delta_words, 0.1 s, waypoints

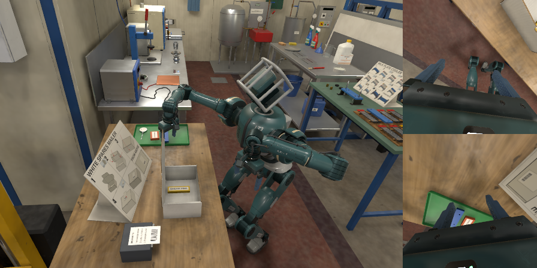R -150 784 1156, -7 99 12, -68 5 -73, 71. L 227 727 780, 0 100 0, -58 0 81, 110. Base. Camera 1721, 3 55 84, 100 -5 0

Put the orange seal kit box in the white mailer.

R left 48 down 25 away 77 tipaway 2 cw 15 tipleft 2 L right 0 B500500500
